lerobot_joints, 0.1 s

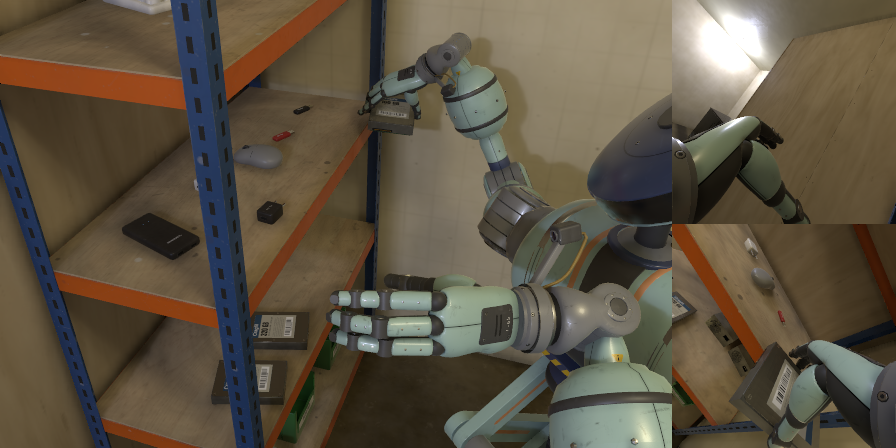R joints -55 42 126 109 -116 107 153, -15 -731 421, -17 -35 -92, 82 -56 7, 96, tips 6 -3 124, 23 125 114, 1 109 127, -17 108 122. L joints 86 28 -45 137 22 -92 123, 468 15 637, 59 -79 -16, -77 -49 -41, 96, tips 15 12 123, 21 -106 124, 4 -106 125, -13 -107 122. Torso joints 129. Camera 706 427 1037, -36 -74 -56, -90 44 -1
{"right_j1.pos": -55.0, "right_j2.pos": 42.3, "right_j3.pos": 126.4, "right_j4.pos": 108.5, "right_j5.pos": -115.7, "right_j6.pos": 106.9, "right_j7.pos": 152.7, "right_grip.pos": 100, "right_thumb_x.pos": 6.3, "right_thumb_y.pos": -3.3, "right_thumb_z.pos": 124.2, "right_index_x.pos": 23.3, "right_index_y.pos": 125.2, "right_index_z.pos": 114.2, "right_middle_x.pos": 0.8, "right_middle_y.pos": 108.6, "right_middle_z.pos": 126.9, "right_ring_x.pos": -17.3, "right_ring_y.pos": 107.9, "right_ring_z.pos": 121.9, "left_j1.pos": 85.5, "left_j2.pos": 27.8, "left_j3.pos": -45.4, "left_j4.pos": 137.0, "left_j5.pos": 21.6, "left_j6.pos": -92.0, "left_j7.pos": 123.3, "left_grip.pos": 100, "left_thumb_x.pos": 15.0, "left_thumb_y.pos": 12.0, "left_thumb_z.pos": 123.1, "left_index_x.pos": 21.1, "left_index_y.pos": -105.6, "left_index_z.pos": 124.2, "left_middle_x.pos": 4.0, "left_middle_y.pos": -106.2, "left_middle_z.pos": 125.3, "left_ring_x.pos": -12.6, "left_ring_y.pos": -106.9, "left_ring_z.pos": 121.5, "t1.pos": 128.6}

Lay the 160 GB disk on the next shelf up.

{"right_j1.pos": -54.7, "right_j2.pos": 49.3, "right_j3.pos": 123.0, "right_j4.pos": 103.0, "right_j5.pos": -120.2, "right_j6.pos": 105.6, "right_j7.pos": 154.4, "right_grip.pos": 94, "right_thumb_x.pos": 1.0, "right_thumb_y.pos": 26.4, "right_thumb_z.pos": 124.9, "right_index_x.pos": 23.4, "right_index_y.pos": 127.0, "right_index_z.pos": 113.6, "right_middle_x.pos": 1.9, "right_middle_y.pos": 92.5, "right_middle_z.pos": 128.8, "right_ring_x.pos": -15.8, "right_ring_y.pos": 91.3, "right_ring_z.pos": 125.2, "left_j1.pos": 85.5, "left_j2.pos": 27.9, "left_j3.pos": -45.3, "left_j4.pos": 137.1, "left_j5.pos": 21.6, "left_j6.pos": -92.0, "left_j7.pos": 123.3, "left_grip.pos": 100, "left_thumb_x.pos": 15.0, "left_thumb_y.pos": 11.9, "left_thumb_z.pos": 123.1, "left_index_x.pos": 21.1, "left_index_y.pos": -105.6, "left_index_z.pos": 124.2, "left_middle_x.pos": 4.0, "left_middle_y.pos": -106.2, "left_middle_z.pos": 125.3, "left_ring_x.pos": -12.6, "left_ring_y.pos": -106.9, "left_ring_z.pos": 121.5, "t1.pos": 128.7}
